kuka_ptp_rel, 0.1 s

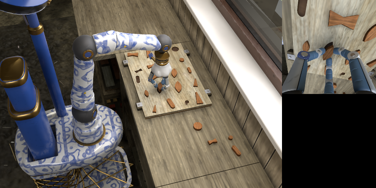R joints -52 4 -47 105 3 72 18, 430 51 850, 0 -1 -100, 97 -23 1, 25, tips 0 -20 147, 17 11 147, -18 11 147. Torso joints 274. Base. Camera 90 -921 1943, 16 64 -75, 97 -25 0

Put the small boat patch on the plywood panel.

PTP_REL {A1 0.06, A2 0.03, A3 0.11, A4 0.23, A5 0.21, A6 -0.18, A7 -0.50}
GRIP(10.1)
